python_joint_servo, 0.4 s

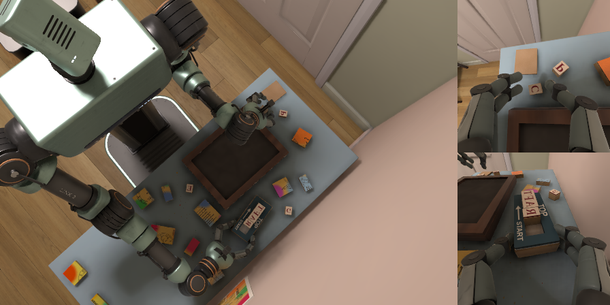R joints 30 -8 45 56 -83 -13, 531 47 26, -8 88 -47, 100 10 1, 60, tips 0 -37 144, 12 38 147, -12 42 147. L joints -20 -3 124 -43 -108 160, 272 371 59, -14 61 -78, 98 -4 -20, 36, tips 0 27 145, 12 -26 147, -12 -26 146. Torso joints 756. Base. Camera 478 39 1361, -13 11 -99, 64 77 0
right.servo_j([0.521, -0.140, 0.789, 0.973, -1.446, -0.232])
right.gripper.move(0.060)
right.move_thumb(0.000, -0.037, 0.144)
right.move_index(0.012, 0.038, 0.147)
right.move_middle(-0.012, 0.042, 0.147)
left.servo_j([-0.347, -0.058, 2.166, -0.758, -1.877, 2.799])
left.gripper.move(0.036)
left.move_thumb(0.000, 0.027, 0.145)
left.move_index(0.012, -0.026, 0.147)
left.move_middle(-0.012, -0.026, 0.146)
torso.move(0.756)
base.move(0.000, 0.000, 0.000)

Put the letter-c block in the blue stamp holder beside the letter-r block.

right.servo_j([0.525, -0.139, 0.779, 0.972, -1.445, -0.229])
right.gripper.move(0.045)
right.move_thumb(0.000, -0.012, 0.137)
right.move_index(0.012, 0.018, 0.144)
right.move_middle(-0.012, 0.018, 0.143)
left.servo_j([-0.356, -0.054, 2.088, -0.738, -1.814, 2.860])
left.gripper.move(0.031)
left.move_thumb(0.000, 0.023, 0.145)
left.move_index(0.012, -0.022, 0.147)
left.move_middle(-0.012, -0.022, 0.146)
